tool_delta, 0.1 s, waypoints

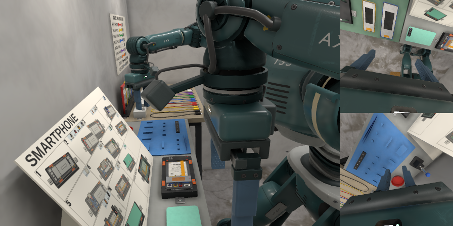R -112 265 808, -1 100 -1, -58 -1 -81, 32. L 65 197 248, 0 100 0, -1 0 100, 110. Base. Camera 1248, -2 35 94, 100 5 0

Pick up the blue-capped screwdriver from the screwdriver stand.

R464556495501498564500 L500500500 B500500500
